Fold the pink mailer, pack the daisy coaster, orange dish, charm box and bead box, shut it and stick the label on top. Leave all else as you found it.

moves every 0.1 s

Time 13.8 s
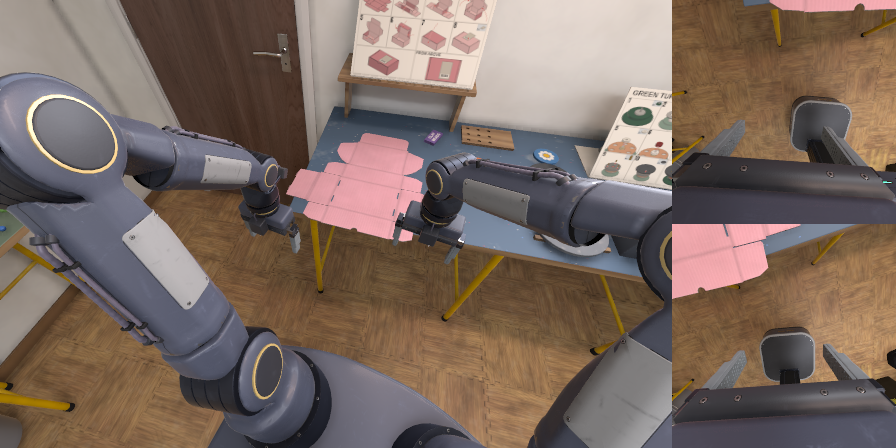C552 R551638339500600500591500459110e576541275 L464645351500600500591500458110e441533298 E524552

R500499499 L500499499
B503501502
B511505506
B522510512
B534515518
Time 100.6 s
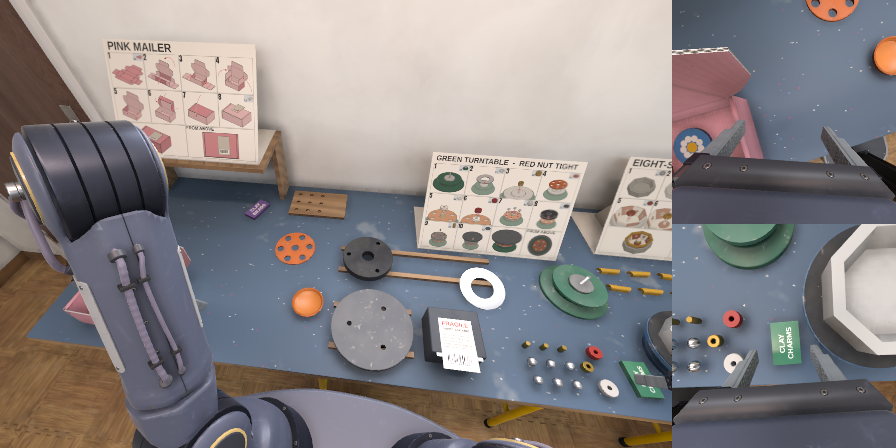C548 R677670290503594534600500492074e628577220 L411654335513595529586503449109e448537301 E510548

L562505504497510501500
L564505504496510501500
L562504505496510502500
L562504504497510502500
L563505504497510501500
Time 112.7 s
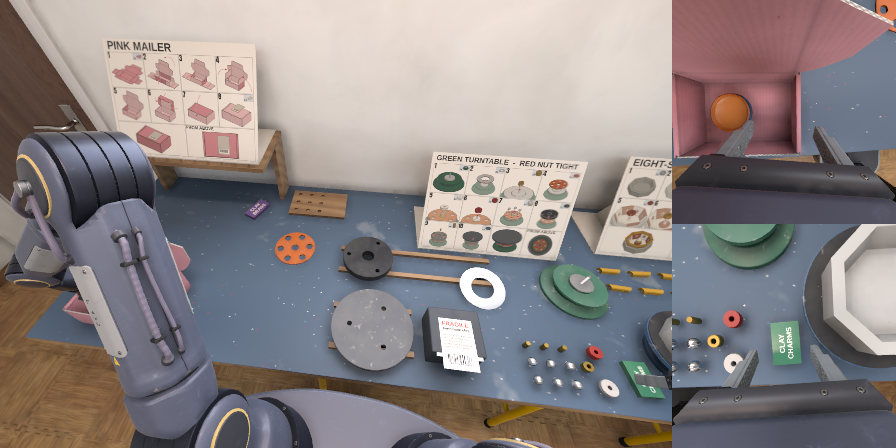C548 R677670290503594534600500492074e628576220 L388651334509595528596499472085e438544309 E510548

L564503486506505497497
L563503486506505497500
L565503489506506497497
L565503494506506497500
L562502509506506497497
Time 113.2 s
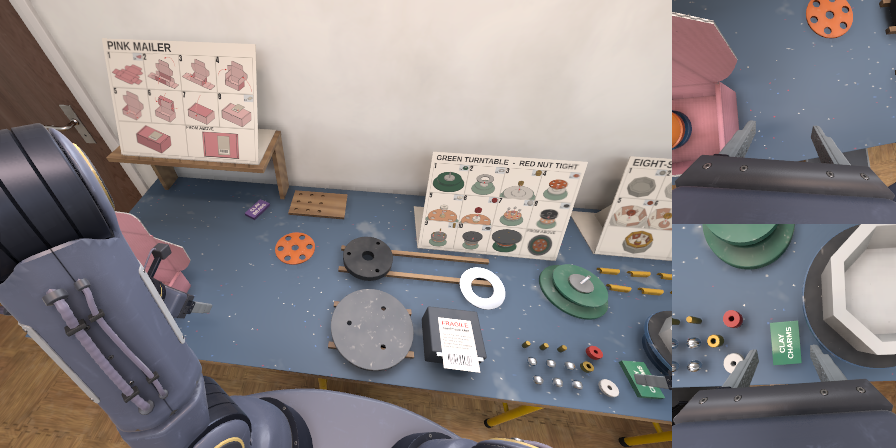C548 R677670290503594534600500492074e628576220 L421653330517591538593498463076e443532288 E510548

L557502524506506497500
L545501541506506498497
L536501552506505498500
L527501560506505497497
L520501563507506497500
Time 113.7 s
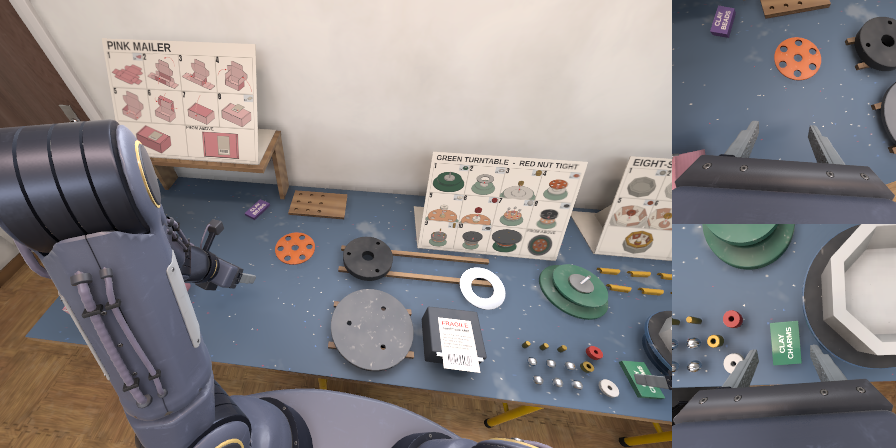C548 R677670290503594534600500492074e628576220 L442654353524586545589499454070e450534295 E510548

L513501567507506497500
L507501566507505497500
L500502566
L494503566
L488505564
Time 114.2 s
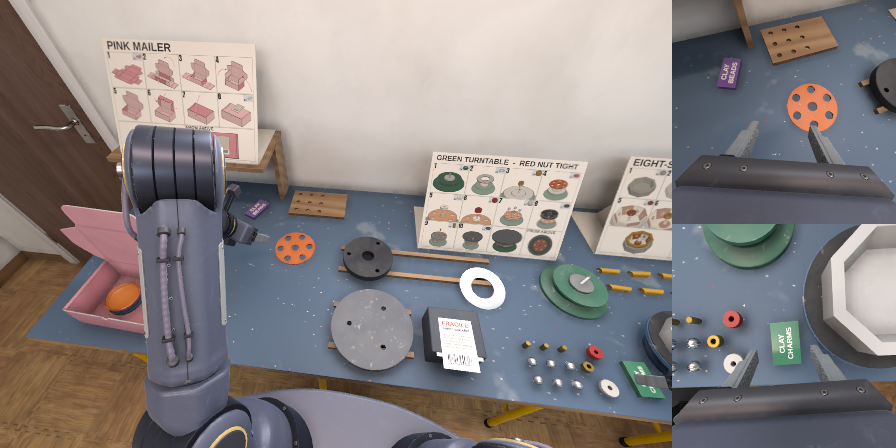C548 R677670290503594534600500492074e628576220 L445655383529582549586500449070e457546315 E510548

L481506563
L474509560
L469511558
L469517556
L473523553
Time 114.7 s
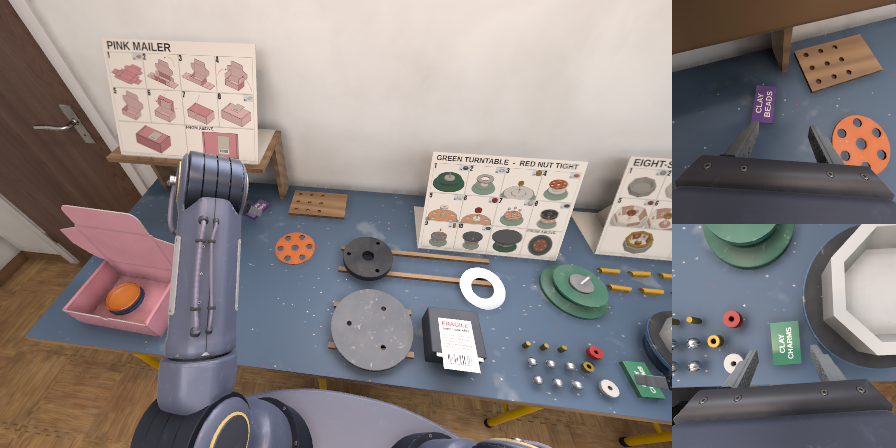C548 R677670289503594534600500492074e628576219 L432661417529582549586500448070e455567333 E510548

L484527544
L493526532
L498517517
L498507505
hold
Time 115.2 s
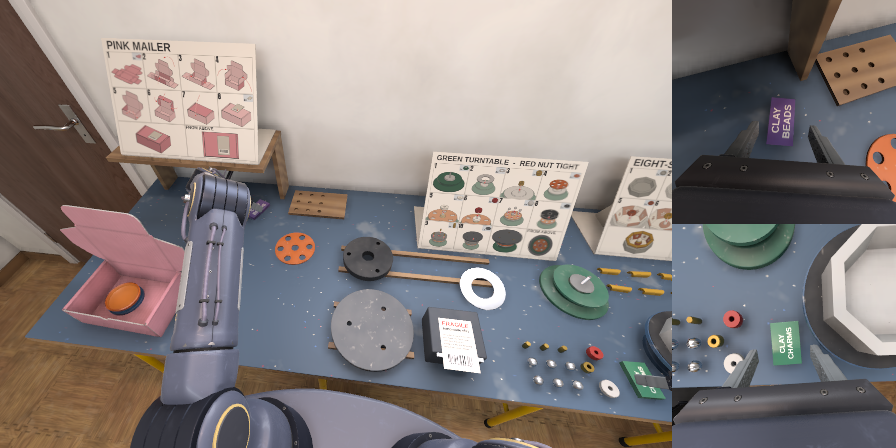C548 R677670289503594534600500492074e628576219 L430670428529582549586500449070e450585341 E510548

hold
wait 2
L498500499
hold
L498500500
hold
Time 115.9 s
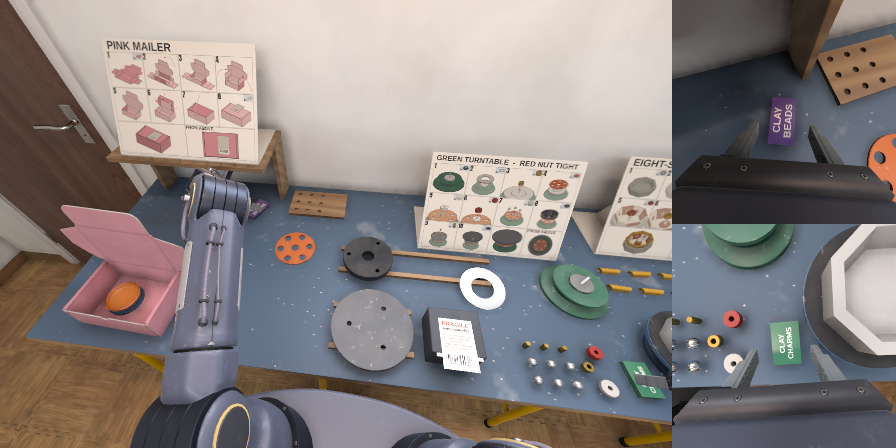C548 R677670289503594534600500492074e628576219 L430670428529582549586500449070e450585341 E510548

hold
hold
L501507505
L503515510
L504519512
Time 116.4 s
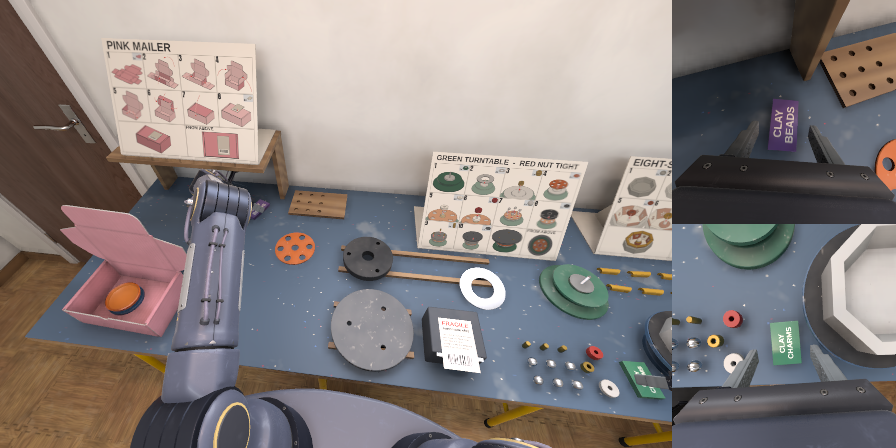C548 R677670289503594534600500492074e628576219 L431674431529582549586500449070e449589342 E510548

L504516510
L503511506
L503507504
hold
hold
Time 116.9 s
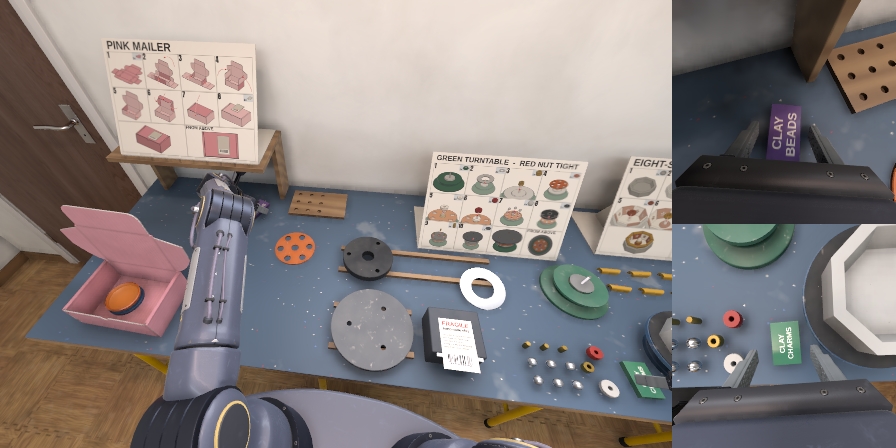C548 R677670289503594534600500492074e628576219 L432679434529582549586501449070e449596343 E510548

hold
L499499499500501499497
hold
L499500499500500500500
hold
L500499499500500500497
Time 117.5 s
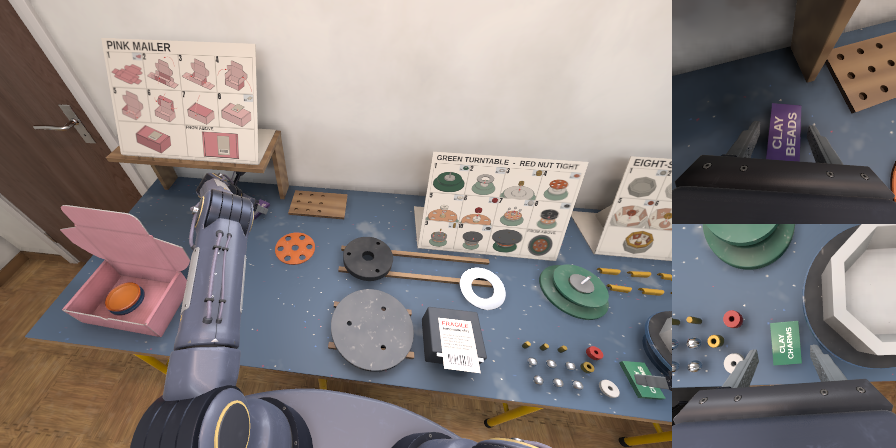C548 R677670289503594534600500492074e628576219 L432679434530582549586500448067e449596344 E510548

hold
L499499499500500500497
hold
L499500499500500500497
L499500499
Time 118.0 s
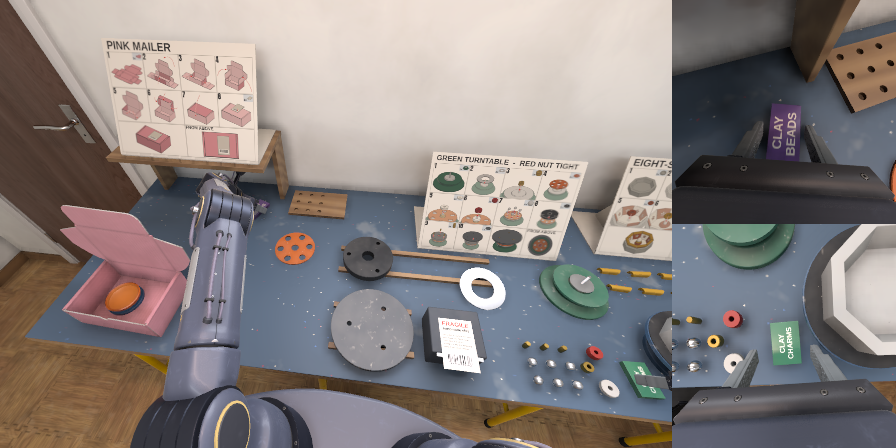C548 R677670289503594534600500492074e628576219 L432678434530582549586500448058e448596344 E510548

L499500499500500500497
hold
L500499499501500500497
hold
L499499499500500500497
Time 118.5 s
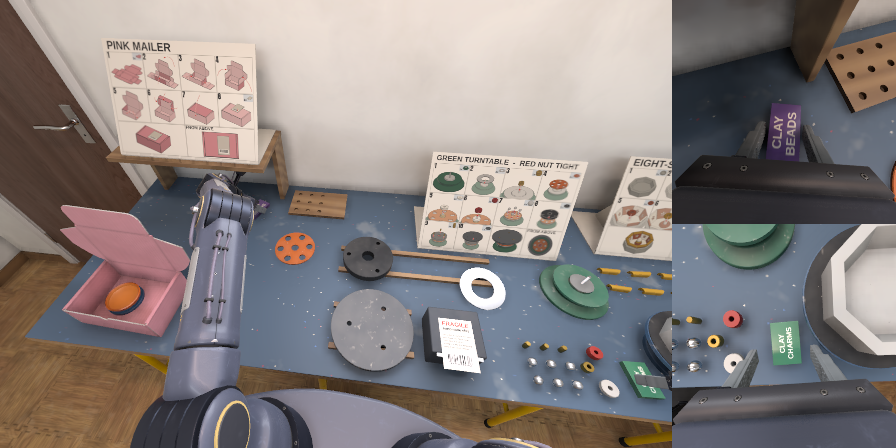C548 R677670289503594534600500492074e628576219 L432679434529582549586501448052e449595343 E510548

hold
L499500499500500500497
hold
L500499500500500500497
hold
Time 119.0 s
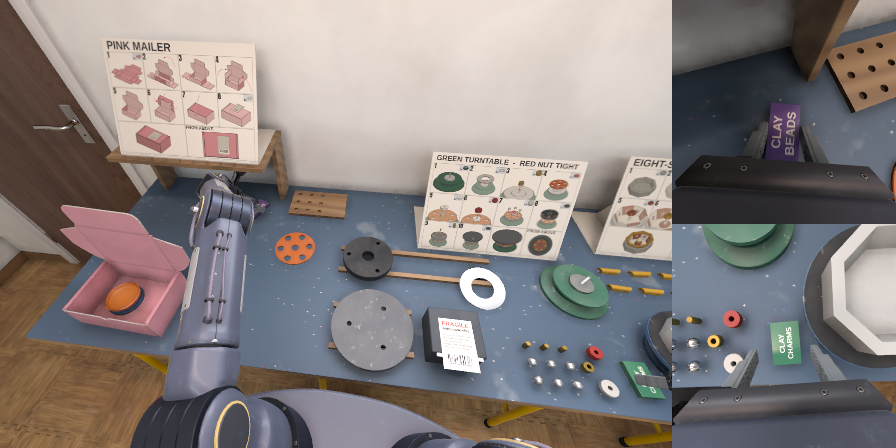C548 R677670289503594534600500492074e628576219 L432679434529582549586500448044e449596343 E510548

L499499499500500500497
hold
L499499499500500499497
hold
L499500499500500500497
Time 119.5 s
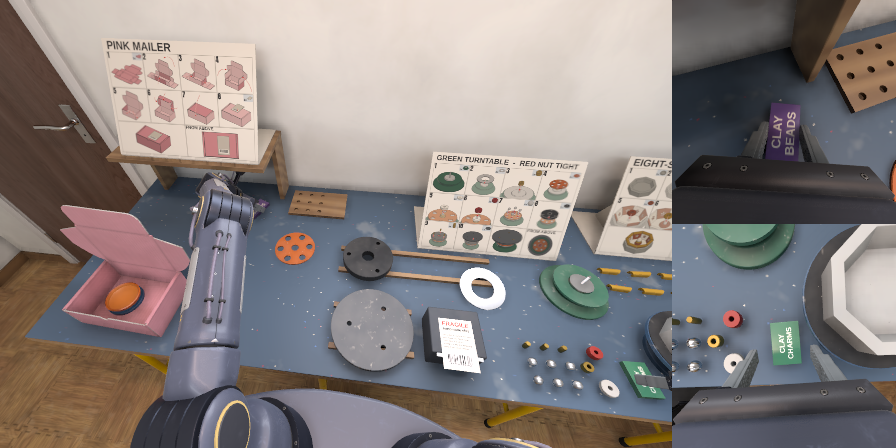C548 R677670289503594534600500492074e628576219 L432678434530582549586500448044e448596344 E510548

hold
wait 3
L500499499
hold
hold
hold
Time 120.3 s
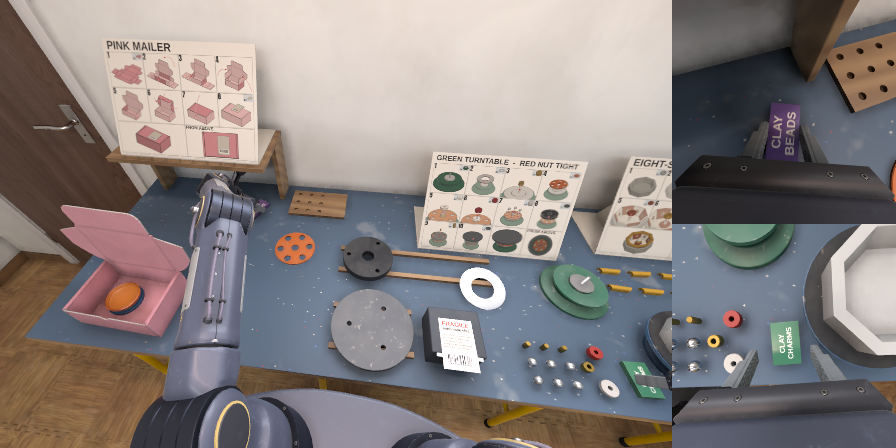C548 R677670289503594534600500492074e628576219 L432679434529582549586500448043e449596344 E510548

R500502491500499500497
R501505485500498500500
R501511489
R501515500
R500517506500500500497
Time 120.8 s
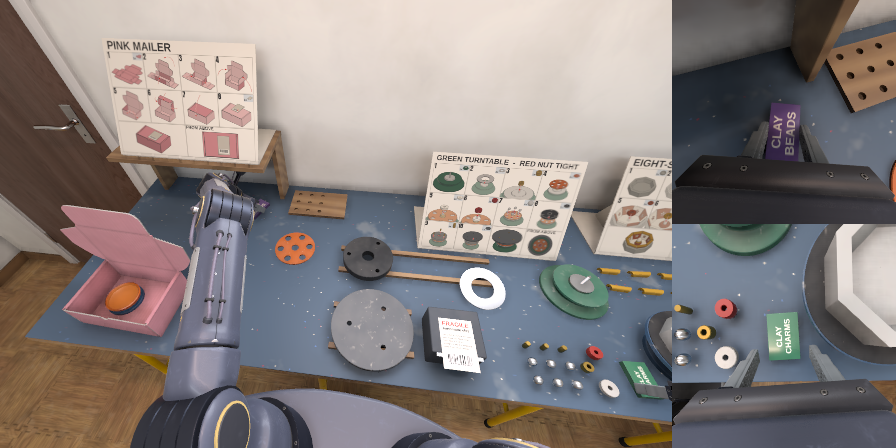C548 R677675287502594534600500494068e628580217 L432678434529582549586500448043e449596344 E510548

R500514505
R500511503
R499507502
R499503501
hold
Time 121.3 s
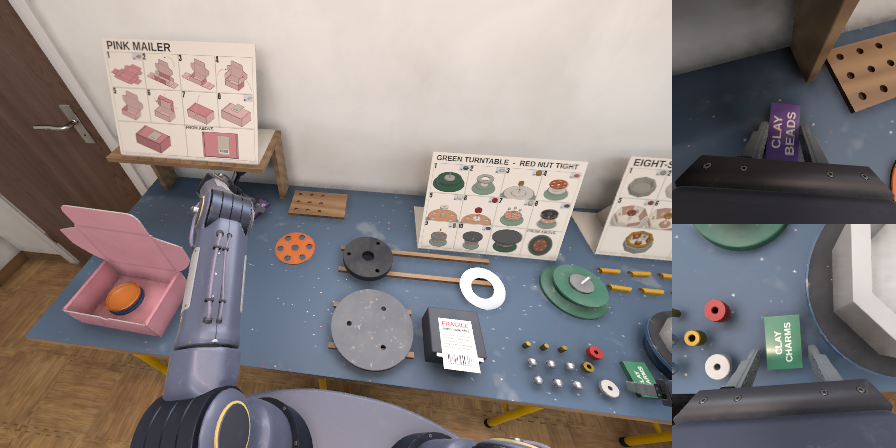C548 R677679288502594534600500493068e630583219 L432679434529582549586500448043e449596344 E510548

hold
R499499499500500500497
hold
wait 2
R499499499501500500497
hold
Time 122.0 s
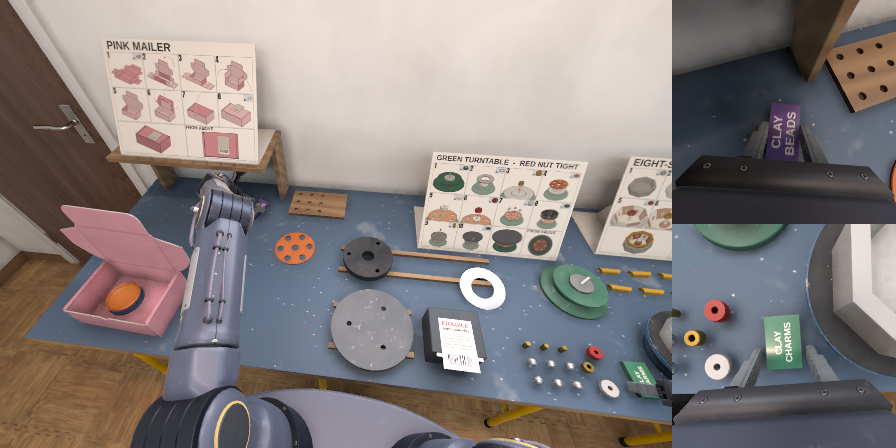C548 R677679288502594534600500493062e630583219 L432679434529582549586500448043e449596343 E510548

R499499499500500500497
hold
R500499500500500500497
hold
R499499499500500500497
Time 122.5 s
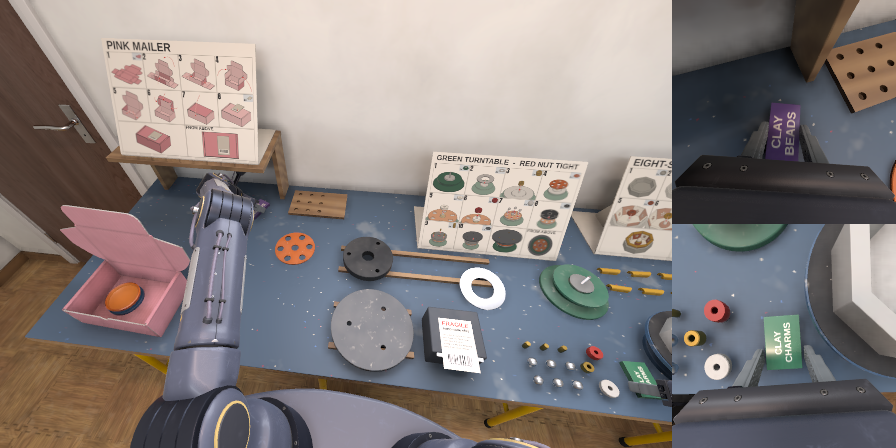C548 R677680288502594534600500493056e631584219 L432679434529582549586500448043e449596344 E510548

hold
R499499499500500500497
hold
R499499500500500500497
hold
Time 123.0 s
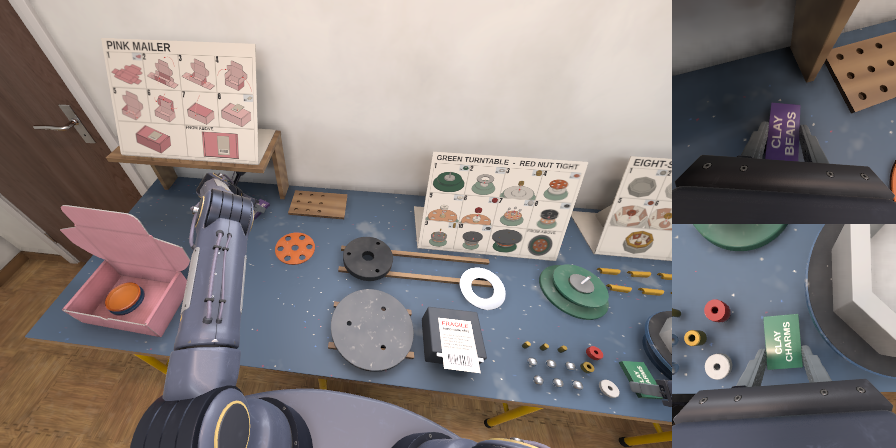C548 R677680288502594534600501493049e631584219 L432678434529582549586500448043e449596344 E510548

R499499499500500499497
hold
R500499499500500500497
hold
hold
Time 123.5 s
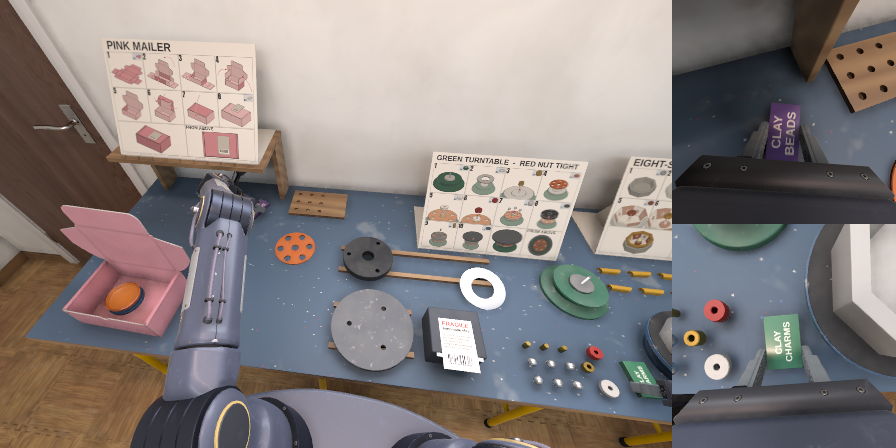C548 R677680288502594534600500493049e631583219 L432679434529582549586500448043e449596344 E510548

R497482493e493485497 L497489492
R493464487e485471491 L494479484
R483449482e476459486 L492469476
R471450483e469455485 L494468471
R456456487e463452488 L499468467
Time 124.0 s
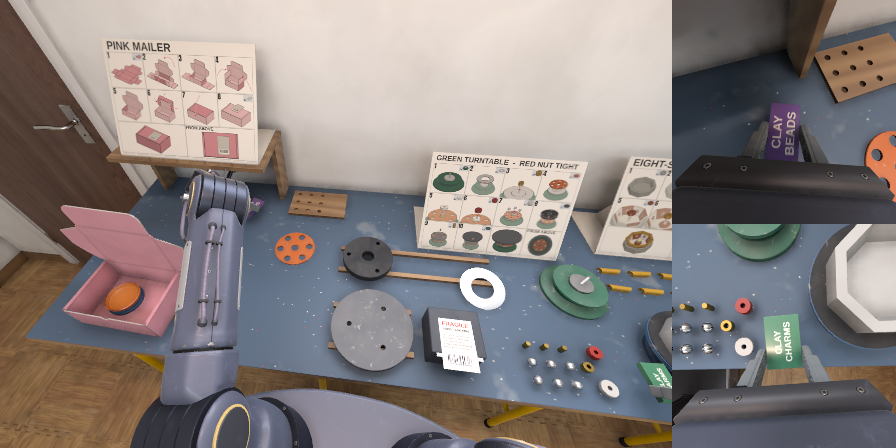C548 R671662282503594534600500493049e621568214 L430668425529582549586500448043e450581340 E510548

R445467493e461454493 L505473465
R438477497e459456499 L512478464
R437484499501502500500e459459505 L517482463
R436487500 L520486462499499500500
R440488501500502501500 L519490464498497501500
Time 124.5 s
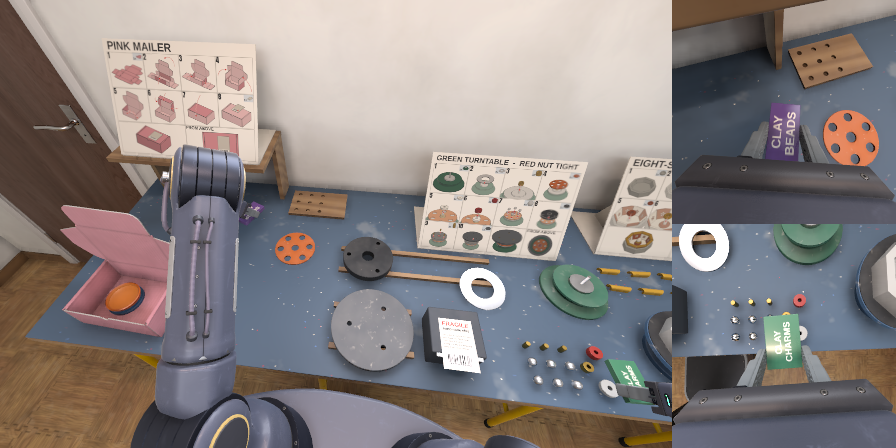C548 R644651281504594534600499492049e600546214 L435658409529582549586500448043e456561329 E510548

R443490503500502501500 L517492466497496501500
R447492504500502501500e467482503 L515493467497496501500e515479480
R449493506500502501500e476492491 L512493467498496501500e513480479
R447493513501502500500e481496490 L512493464498495501500
R443493521501502500500 L511492459497494501500
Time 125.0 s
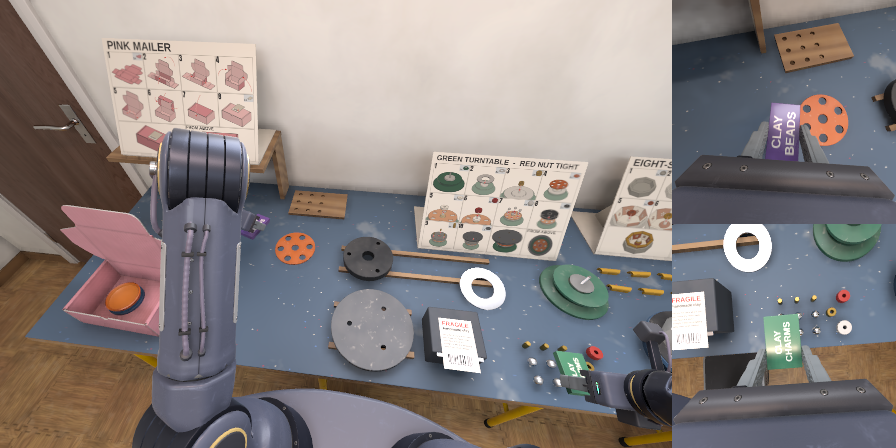C548 R613647285505594534599500487049e584537216 L444654390524584548590500456043e463549317 E510548

R442495529501502500500 L509493456496494501500
R445496535501502500500 L507493456496494501500
R447498541501502500500 L506493455497494501500
R449499544501502501500 L505493455497495501500
R450500545501502501500 L504493455497495501500
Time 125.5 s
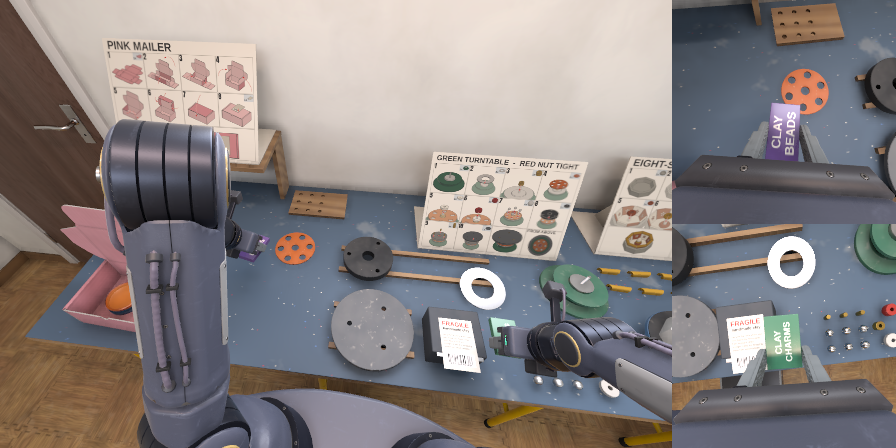C548 R586646303506594533599499483049e583532231 L448650367517587546594500466043e464537300 E510548

R450500546501502500500 L503493455496494501500
R450500547501502500500e488497560 L502493454496494501500
R450500547501502500500 L502493456497494501500
R451499546501503500500 L501494463498495501500
R451500545 L501495471498496501500
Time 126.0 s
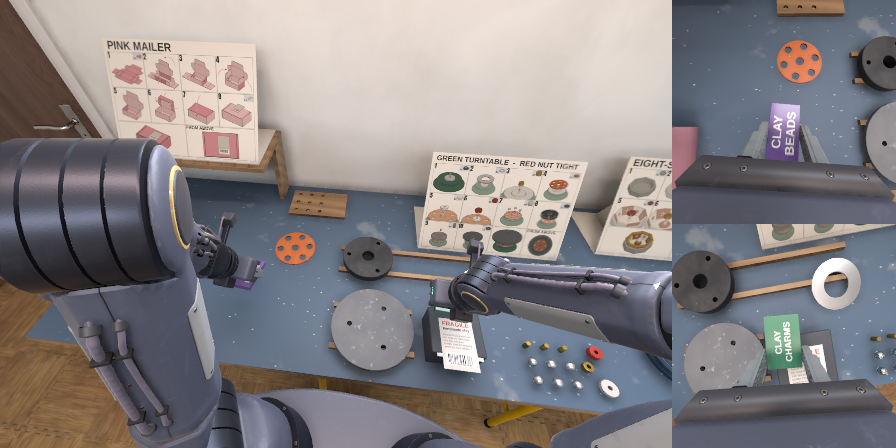C548 R561647326508594533598499478049e576532261 L449647345511590542597500475043e464530281 E510548

R450500546501501501500 L500497484
R452500545501501501500 L500499494
R460500537
R469500527
R483499514
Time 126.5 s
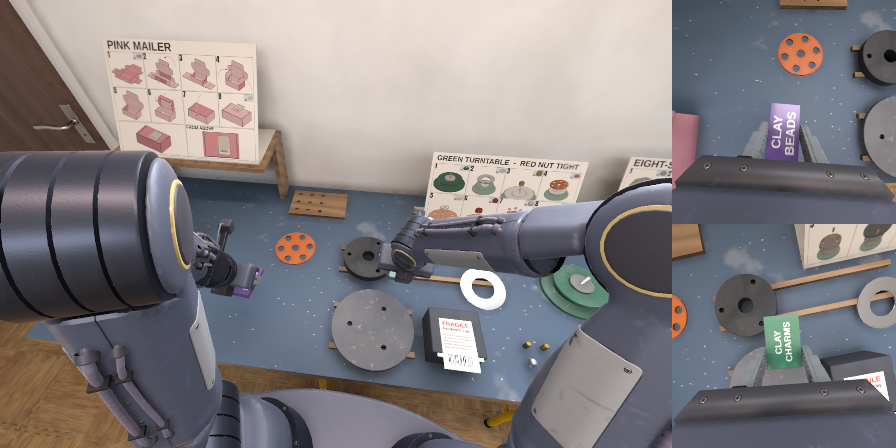C548 R541648345508594533597500476049e563536280 L449647341510590541597500477043e466529278 E510548

hold
hold
hold
hold
hold
R501500499 L501499499
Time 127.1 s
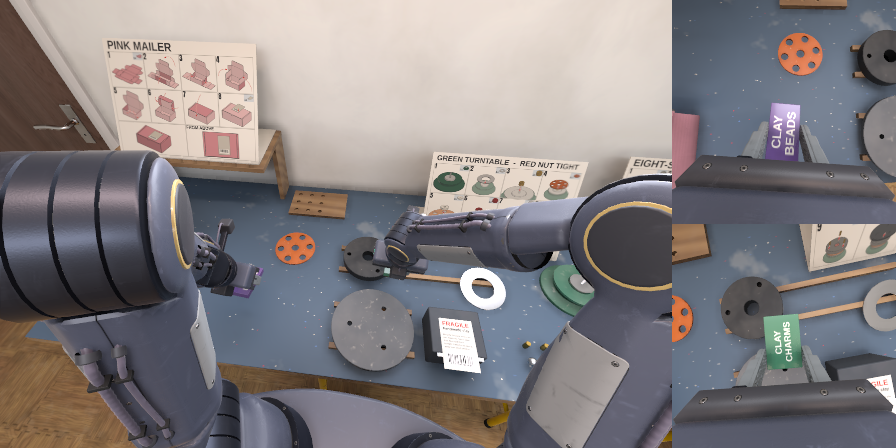C548 R538647348508594533597500477049e562536281 L449647341510590541597500477043e466529278 E510548

R502500499
hold
hold
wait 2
B499504500
B497510501
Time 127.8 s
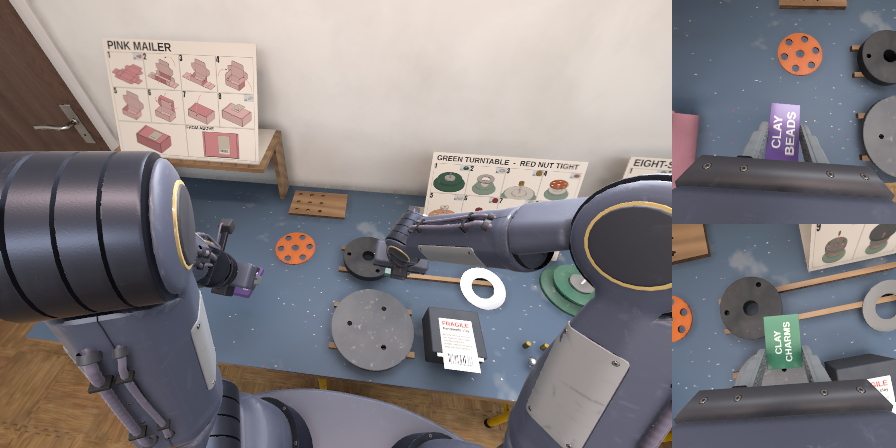C548 R539648348508594533597500477049e562536281 L449646341510590541597500477043e465529278 E510548

B494518501
B492525501
B490532501
B488539502
B486545503
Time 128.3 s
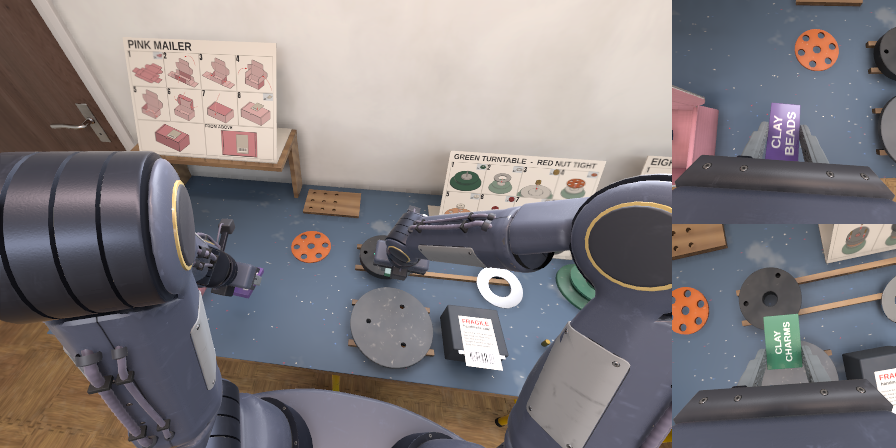C548 R538648348507594533597501477049e561536281 L449646341510591541597500477043e465529278 E510548

B485550503
B483555503
B482560503
B481563504
B479568504
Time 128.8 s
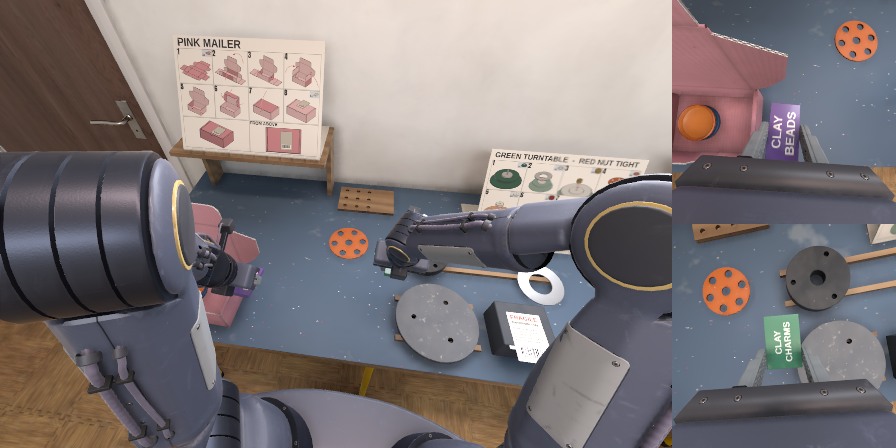C548 R538648348508594533597500477049e562536281 L449646341510590541597500477043e465529278 E510548

B478570504
B478571504
B478574504
B478572504
B477574504
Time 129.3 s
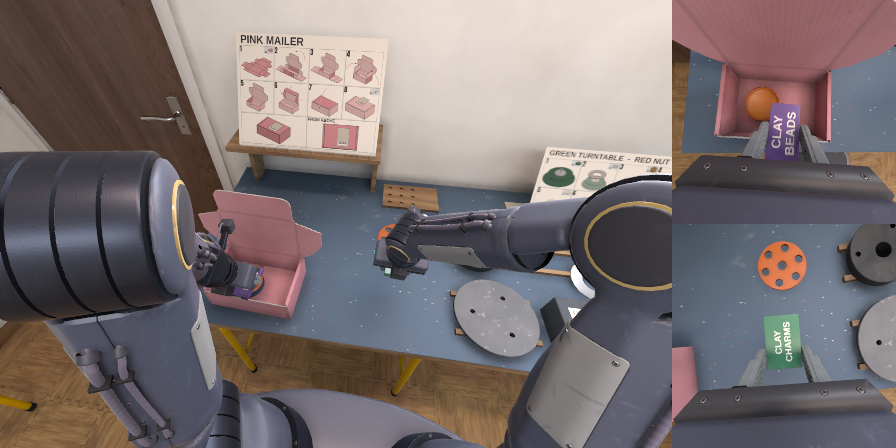C548 R539648348508594533597500477049e562536281 L449646341510591541597500477043e466529278 E510548

B478571504
B478570504
B479567504
B480565503
B482561503
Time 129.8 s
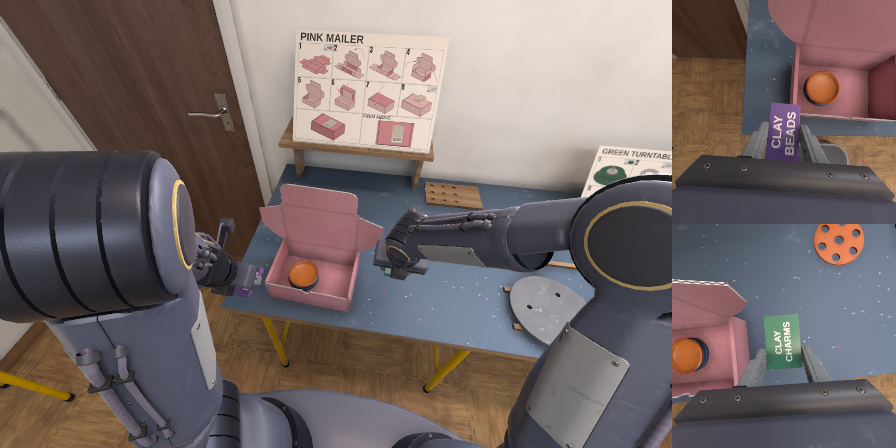C548 R539648348508594533597500477049e559536281 L449646341510590541597500477043e463529278 E510548

B483557503
B484551503
B486545502
B488540502
B490533502
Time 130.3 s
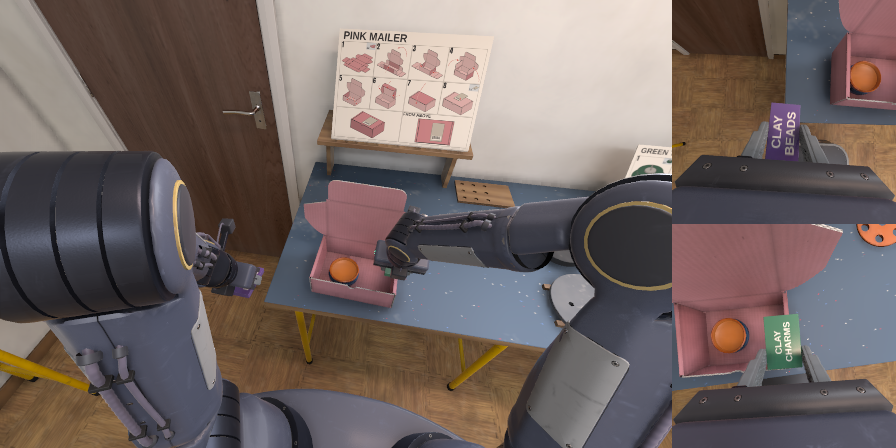C548 R539648348508594533597500477049e561536281 L450646341510590541597500477043e464529278 E510548

B492526502
B494519501
B496512501
hold
hold
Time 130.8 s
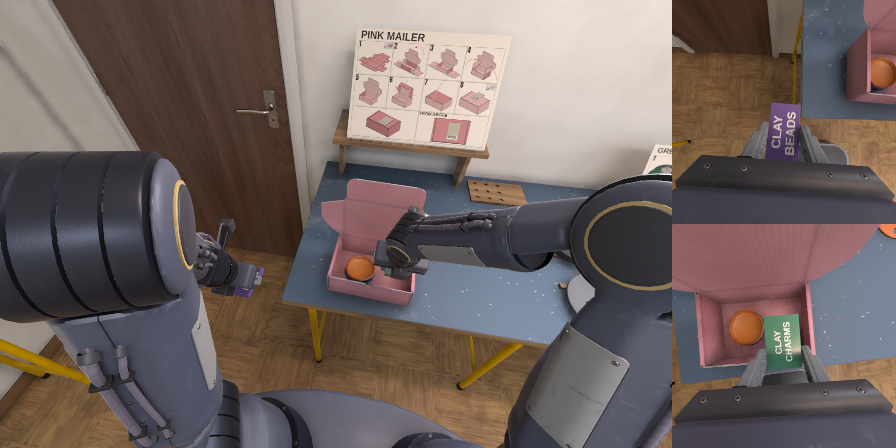C548 R539648348508594533597500477049e562536281 L450647341510590541597500477043e466529278 E510548

hold
hold
hold
L505503515503500499500
L511506532507500499500
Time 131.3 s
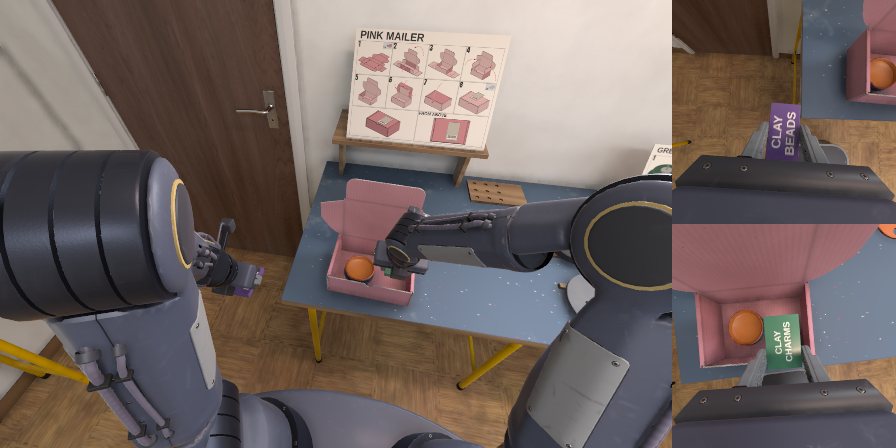C548 R539647348508594533597500477049e562536281 L450647343510590543597500477043e464529280 E510548

L513508542508500498500
L512507539508500498500
L508504524
L503501509
hold
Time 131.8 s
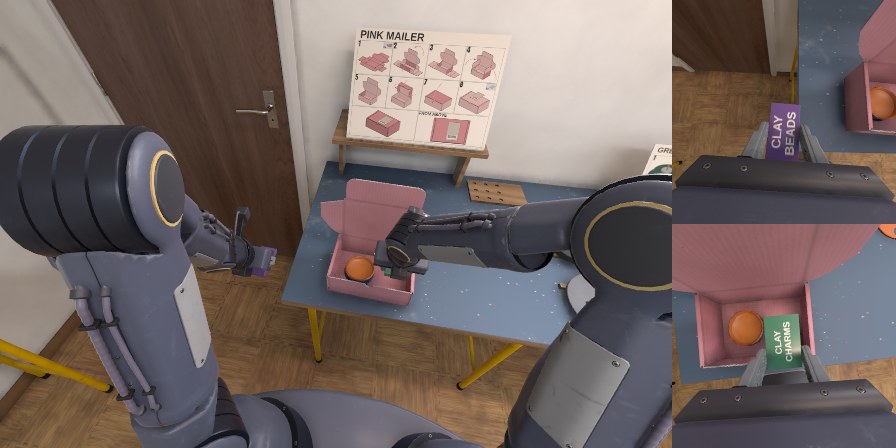C548 R539648348508594533597500477049e562536281 L455650358512585551597500477043e458532290 E510548

L500499499501500500500
hold
hold
R502516506
R503533512
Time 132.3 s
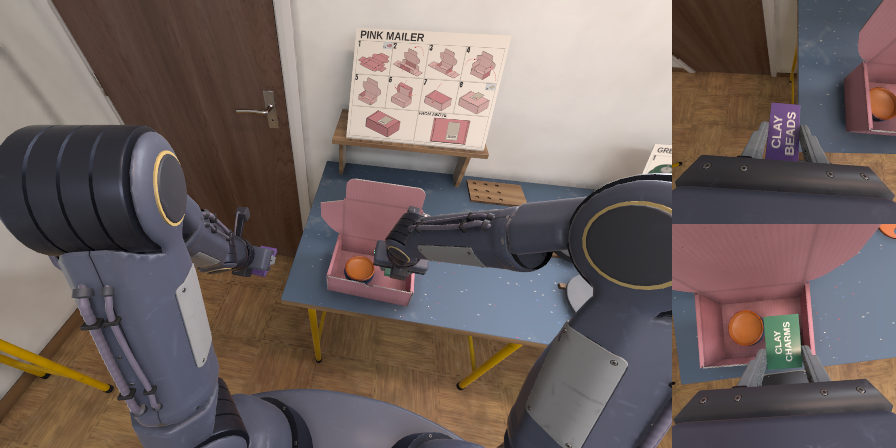C548 R539650349508594533597500477049e561537283 L455650358512585552597500477043e458532291 E510548

R504543516
R504542515
R504541514
R504539514
R503531511
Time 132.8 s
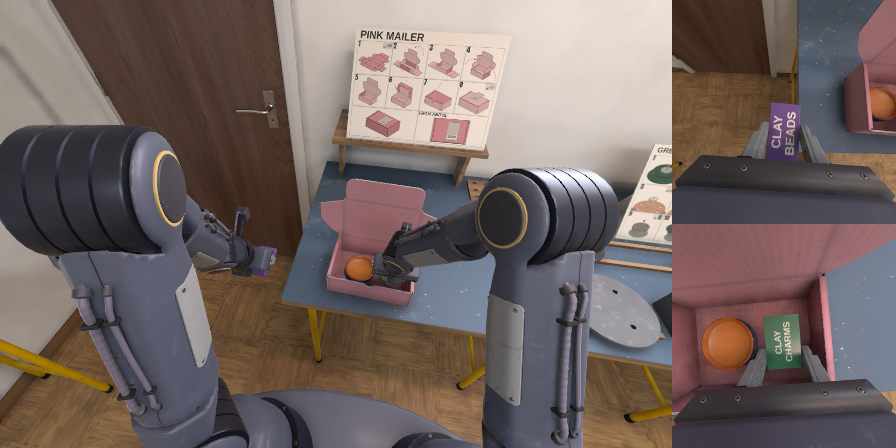C548 R541672357508594533597500477049e552549300 L455650358512585552597500477043e458532291 E510548

R502521507
R501513504
R501508503501500500510
R501504501
hold
